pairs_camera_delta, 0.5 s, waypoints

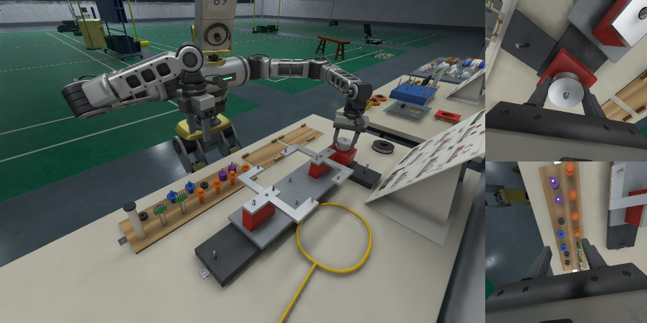R -129 -85 654, -1 81 59, 73 41 -55, 58. L 399 -68 872, -1 81 58, -92 -23 31, 56. Base. Camera 559, 1 -81 -58

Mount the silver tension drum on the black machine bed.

R: position x=+0 y=+0 z=+0 | L: position x=+0 y=+4 z=+3 grip=-10 | base forward=+0 left=+0 turn_left=+0.0
